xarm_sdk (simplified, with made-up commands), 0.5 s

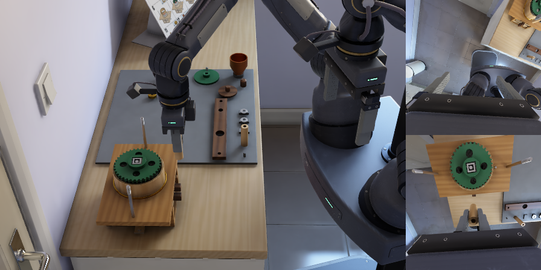R 494 -106 215, -1 0 -100, -30 -96 0, 19. L 268 220 493, 0 0 -100, 0 -100 0, 110. Base. Camera 653 864 1070, -17 -74 -65, -97 25 -4
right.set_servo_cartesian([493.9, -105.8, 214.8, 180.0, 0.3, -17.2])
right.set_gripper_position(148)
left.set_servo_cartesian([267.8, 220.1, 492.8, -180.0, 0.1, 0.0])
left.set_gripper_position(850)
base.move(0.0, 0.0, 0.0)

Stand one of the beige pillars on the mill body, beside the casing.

right.set_servo_cartesian([599.7, -41.5, 250.2, 180.1, 0.0, -17.2])
right.set_gripper_position(2)
left.set_servo_cartesian([267.7, 220.1, 492.8, -180.0, 0.0, 0.0])
base.move(-0.1, -0.1, 0.0)
